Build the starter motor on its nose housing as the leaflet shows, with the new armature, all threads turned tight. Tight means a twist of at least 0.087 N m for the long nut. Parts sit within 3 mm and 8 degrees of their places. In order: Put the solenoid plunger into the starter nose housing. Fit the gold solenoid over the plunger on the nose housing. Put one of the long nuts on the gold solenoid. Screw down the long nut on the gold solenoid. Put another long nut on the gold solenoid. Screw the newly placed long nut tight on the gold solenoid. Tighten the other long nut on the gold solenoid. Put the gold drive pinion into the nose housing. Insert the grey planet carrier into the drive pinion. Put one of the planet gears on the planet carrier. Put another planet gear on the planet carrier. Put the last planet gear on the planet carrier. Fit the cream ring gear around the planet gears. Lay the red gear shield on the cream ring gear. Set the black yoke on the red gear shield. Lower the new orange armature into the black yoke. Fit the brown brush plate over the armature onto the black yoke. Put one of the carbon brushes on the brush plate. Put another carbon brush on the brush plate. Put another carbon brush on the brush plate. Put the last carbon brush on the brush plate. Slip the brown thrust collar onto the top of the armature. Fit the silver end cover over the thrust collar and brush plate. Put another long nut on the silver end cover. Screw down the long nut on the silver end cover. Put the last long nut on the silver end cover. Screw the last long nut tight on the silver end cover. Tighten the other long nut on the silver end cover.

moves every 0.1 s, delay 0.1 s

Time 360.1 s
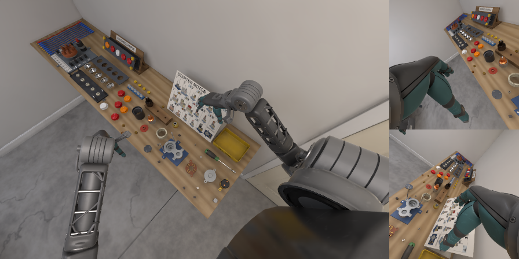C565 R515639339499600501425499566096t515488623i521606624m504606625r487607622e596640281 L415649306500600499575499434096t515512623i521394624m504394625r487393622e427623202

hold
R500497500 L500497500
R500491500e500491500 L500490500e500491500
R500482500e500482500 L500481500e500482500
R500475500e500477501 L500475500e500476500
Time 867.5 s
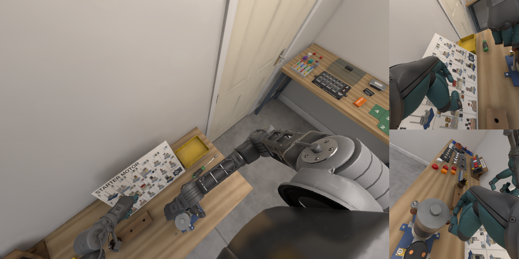C564 R478708238503600493412499452000t518536606i519557609m506544570r490541562e569639303 L428701244500600499464499407013t517473606i518433608m506456574r490460566e446637140

Rt501497499i499505499
Rt498498500i502503500
Rt493499500i506500500
Rt490501500i509497500
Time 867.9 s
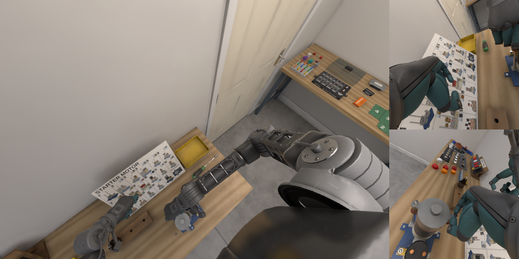C564 R478708238503600494412500452005t517533605i519561608m506544570r490541562e569639303 L428701244500600499464499407013t517473606i518433608m506456574r490460566e446637140

Rt491503500i508496500
Rt496504500i503495500
Rt502506499i498493498
Rt506508498i495491497
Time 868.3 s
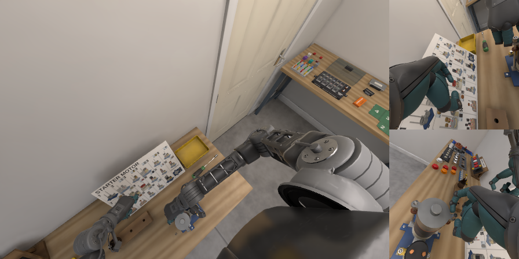C564 R478708238503600494412500452000t508537605i528556608m506544570r490541562e569639303 L428701244500600499464499407013t517473606i518433608m506456574r490460566e446637140

Rt507506498i495493497
hold
Rt506505498
Rt506506497i497494496
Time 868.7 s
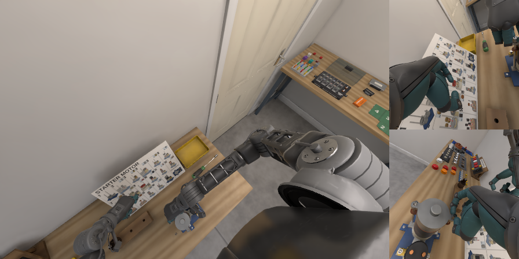C564 R478708238503600493412499452000t511538606i525555609m506544570r490541562e569639303 L428701244500600499464499407013t517473606i518433608m506456574r490460566e446637140

Rt506506497i496494496
Rt506506496
Rt506506496
Rt505507496i498493496
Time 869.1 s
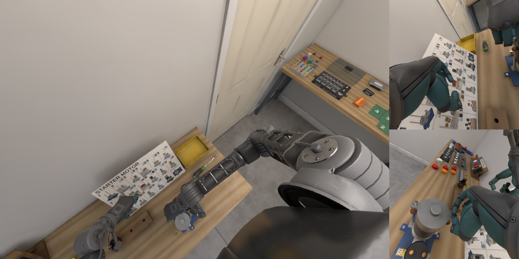C564 R478708238503600493412499452000t515537606i521556609m506544570r490541562e569639303 L428701244500600499464499407013t517473606i518433608m506456574r490460566e446637140

Rt505507496
Rt502500499i498500499
Rt501498499i499503499
Rt501497499i499505499
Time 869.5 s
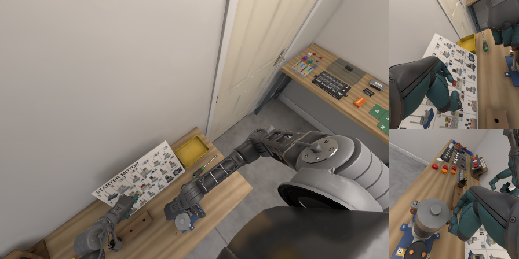C564 R478708238503600493412499452000t518536606i518557608m506544570r490541562e569639303 L428701244500600499464499407013t517473606i518433608m506456574r490460566e446637140

Rt500498500i501504500
Rt495499500i504501500
Rt491501500i508498500
Rt490502500i509496500
